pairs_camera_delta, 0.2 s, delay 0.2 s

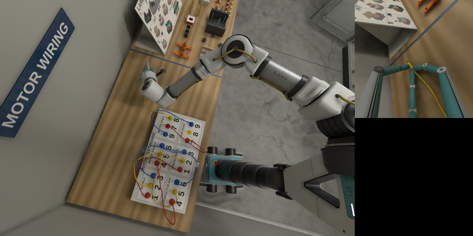R -172 -287 921, -21 -58 79, 3 80 59, 10, tips 0 -20 199, 7 -1 196, -7 -1 196. Base. Camera 847, 12 -24 -96

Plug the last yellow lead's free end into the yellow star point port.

position x=+0 y=+0 z=-1 grip=+1 thumb thumb_x=+0 thumb_y=+0 thumb_z=+0 index index_x=-14 index_y=+1 index_z=-5 middle middle_x=+14 middle_y=+1 middle_z=-5 | base forward=+0 left=+0 turn_left=+0.0
